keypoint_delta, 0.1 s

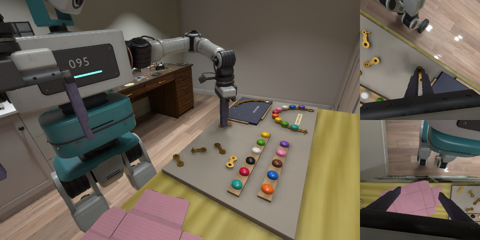R -260 168 250, 0 100 0, 72 0 69, 128. L 151 366 636, 0 100 0, -5 0 100, 10. Base. Camera 1221, -5 47 88, 99 10 0

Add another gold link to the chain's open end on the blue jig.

L500489500500500490499500510 B500500500
